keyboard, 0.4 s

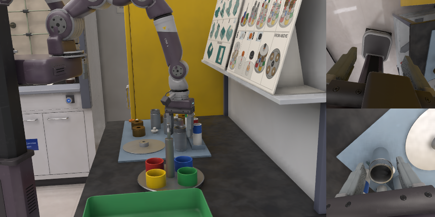R 46 367 1172, -1 100 0, -92 -1 39, 62. L -429 211 1629, 0 100 0, 96 0 -29, 94. Base. Camera 442, -1 23 97, 100 4 0

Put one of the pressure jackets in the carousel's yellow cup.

R> f1 w1 x40
